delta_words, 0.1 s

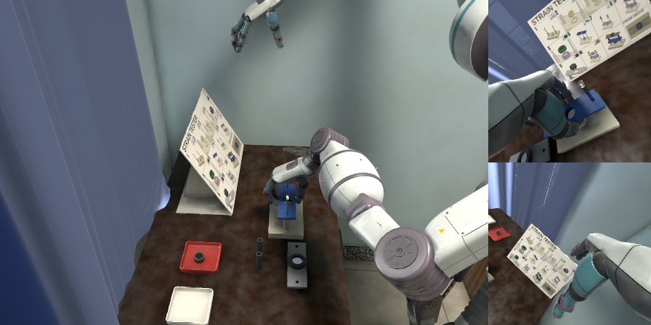R 38 507 1360, 0 100 0, -99 0 -16, 119, tips 21 -14 152, 30 130 154, 6 130 155. L 118 886 1019, 2 100 1, 100 -2 -7, 49, tips 21 -23 153, 34 -92 155, 9 -93 155. Base. Camera 976, -1 59 81, 100 2 0

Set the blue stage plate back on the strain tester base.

R right 0 L left 1 down 3 tipright 1 close 15t500496500i500502500m500502500 B500500500
